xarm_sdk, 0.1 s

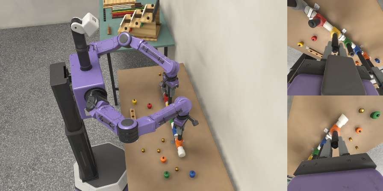R 491 -384 969, 0 0 -100, -74 -67 0, 23. L 529 -101 993, 0 0 -100, 34 -94 0, 24. Base. Camera 93 -1251 2146, 16 71 -69, 97 -26 -4
right.set_servo_cartesian([491.0, -383.9, 968.6, 179.9, 0.1, -47.6])
right.set_gripper_position(211)
left.set_servo_cartesian([528.7, -101.2, 992.7, 179.9, 0.0, 20.2])
left.set_gripper_position(213)
base.move(0.0, 0.0, 0.0)

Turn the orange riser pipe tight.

right.set_servo_cartesian([490.3, -383.7, 968.4, 179.9, 0.1, -83.1])
right.set_gripper_position(4)
left.set_servo_cartesian([528.6, -100.1, 993.5, 180.1, 0.4, -16.3])
left.set_gripper_position(0)
